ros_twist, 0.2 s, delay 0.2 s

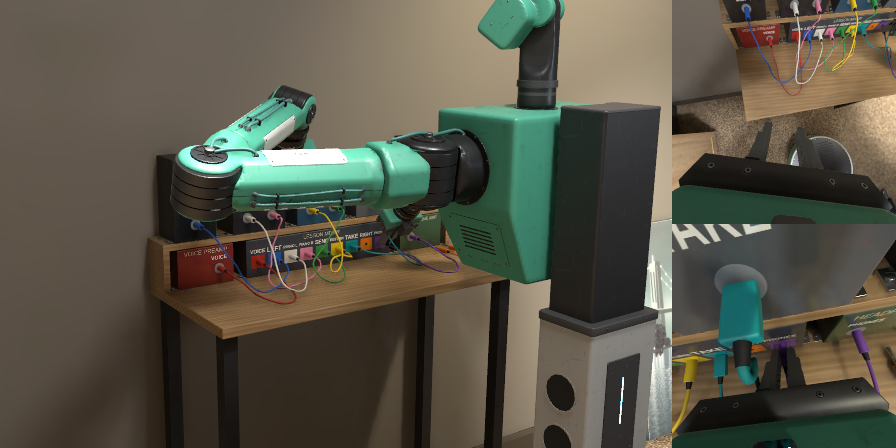R 760 -197 49, 65 -1 -76, -2 -100 0, 10. L 433 326 287, 44 -15 -89, -35 -94 -1, 34. Base. Camera -1108 1249 632, 80 -55 -22, -56 -83 1

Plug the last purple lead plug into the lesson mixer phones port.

right_twist: {linear: {x: 0.000, y: 0.000, z: 0.000}, angular: {x: 0.00, y: 0.00, z: 0.00}}
right_gripper: {position: 0.039}
left_twist: {linear: {x: 0.000, y: 0.000, z: 0.000}, angular: {x: 0.00, y: 0.00, z: 0.00}}
left_gripper: {position: 0.034}
cmd_vel: {linear: {x: 0.000, y: 0.000}, angular: {z: 0.00}}
